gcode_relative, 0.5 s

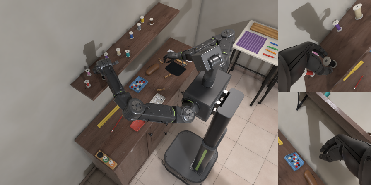R 453 -195 580, 47 17 -87, 82 30 50, 4, tips 12 31 105, 20 47 105, 5 48 105, -9 34 56, -18 33 50. L 623 274 799, 0 0 -100, -98 20 0, 40, tips 12 -13 105, 20 -65 106, 6 -66 105, -8 -34 55, -18 -33 50. Base. Camera -154 796 1903, 38 -41 -83, -80 -60 -7

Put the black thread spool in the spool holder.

T1 G91 G1 X0.0 Y0.0 Z0.0 A0.0 B0.0 C0.0 S4.4
T2 G91 G1 X0.3 Y-0.4 Z-3.3 A0.0 B0.0 C0.0 S33.6
T2 M100 (thumb) -0.1 -5.8 0.0
T2 M100 (index) 0.1 5.7 -0.1
T2 M100 (middle) 0.0 6.0 0.0
